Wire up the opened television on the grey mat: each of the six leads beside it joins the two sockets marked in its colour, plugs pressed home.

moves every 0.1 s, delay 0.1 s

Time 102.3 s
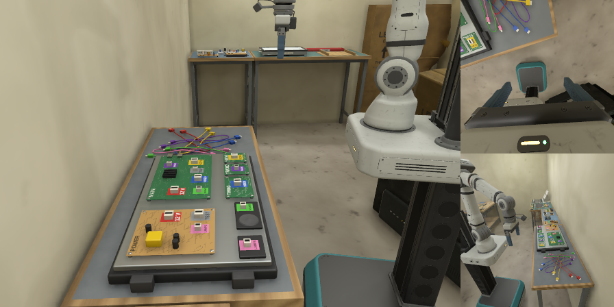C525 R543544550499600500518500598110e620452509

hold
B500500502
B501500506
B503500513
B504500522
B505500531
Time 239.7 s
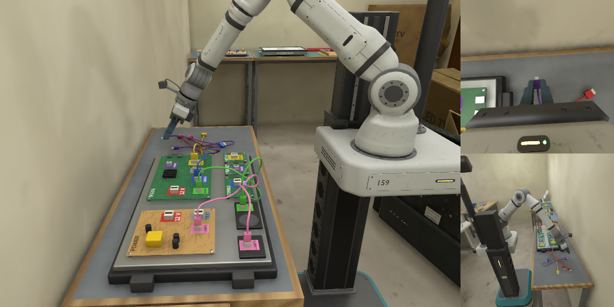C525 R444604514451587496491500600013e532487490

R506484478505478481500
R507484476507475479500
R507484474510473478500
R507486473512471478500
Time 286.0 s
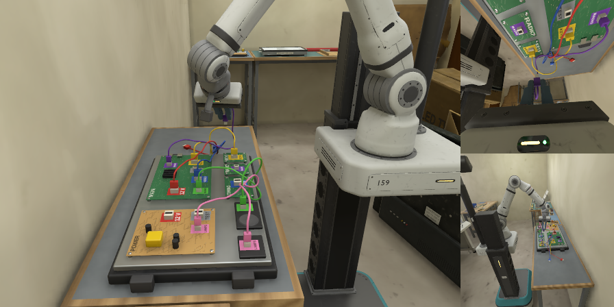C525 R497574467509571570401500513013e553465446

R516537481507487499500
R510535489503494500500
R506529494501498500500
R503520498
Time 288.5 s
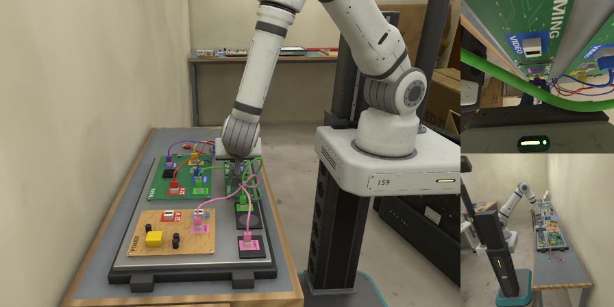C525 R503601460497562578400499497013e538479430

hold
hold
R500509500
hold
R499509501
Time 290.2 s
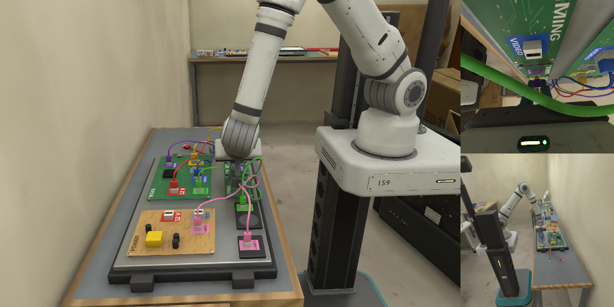C525 R503601460497565576400500496014e539479431

R500505499505500502500
R500505500500500508500
R500504500498500504500
R499504500498500498500
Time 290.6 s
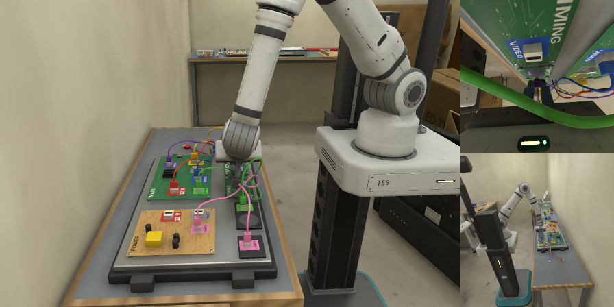C525 R503602460495563578400497496013e538480429

R499504500499500497500
hold
hold
R499503500
R499501500
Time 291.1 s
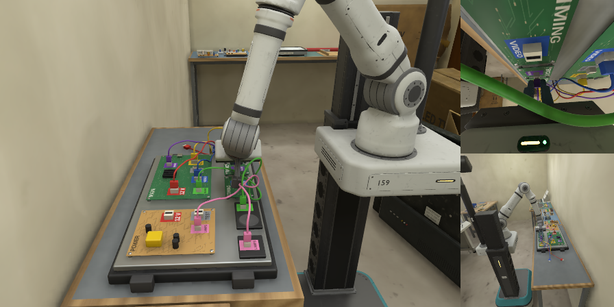C525 R503602460497563578400499496013e538480430

R500499500
R500498500
R500497500
hold
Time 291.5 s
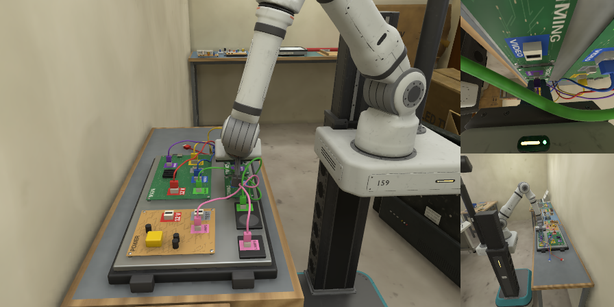C525 R503602460497564577400500496013e538480430

hold
hold
R500502500
R500506500
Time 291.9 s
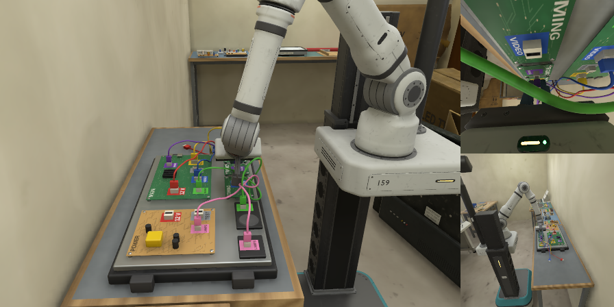C525 R503602460497564577400499496013e538479430

R500508500
R500508500
hold
hold
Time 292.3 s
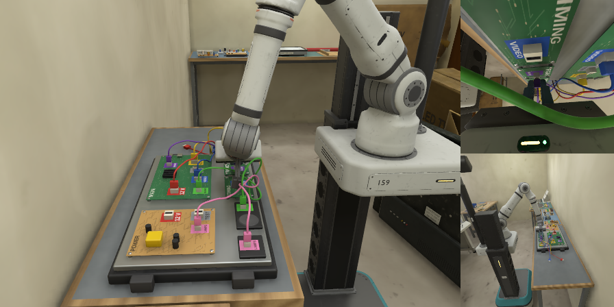C525 R503603460497563578400499496013e537480429

R500501500
R500497500
hold
hold
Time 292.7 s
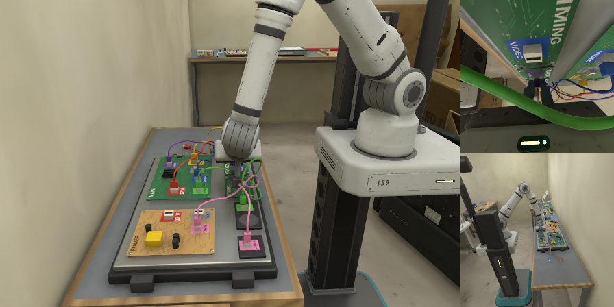C525 R503603460497564576400500496013e538480430

R500496500
hold
R500497500501500500515
hold
hold
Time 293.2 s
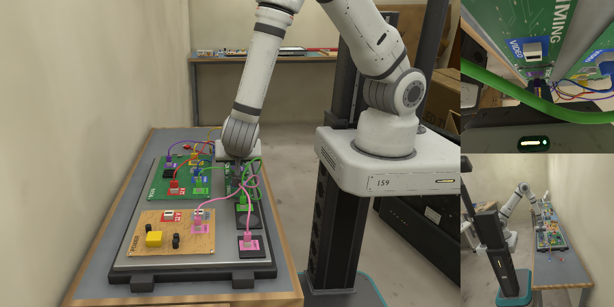C525 R503603460497565576400500496013e538480431

hold
R500500499501500500506
R500496495
R500492491
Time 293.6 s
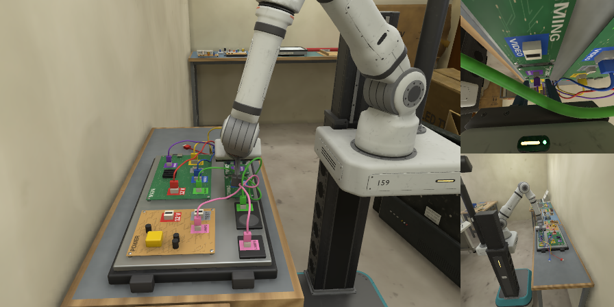C525 R503602460497564577400500496034e538479430

R500486489499499501500
R500480490498500503500
R498470497496502507500
R494463504492505511500
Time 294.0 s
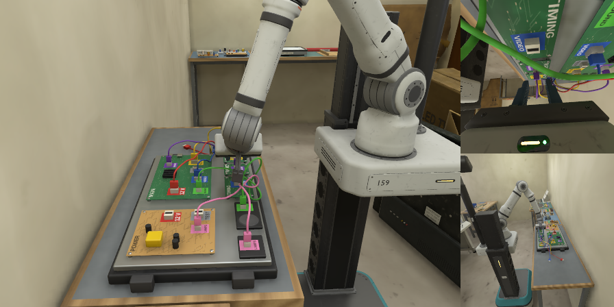C525 R503596456495565576400498496034e543475430

R491463513486511515500
R487468521480517519500
R484476525478521521500
R483482526477522521500
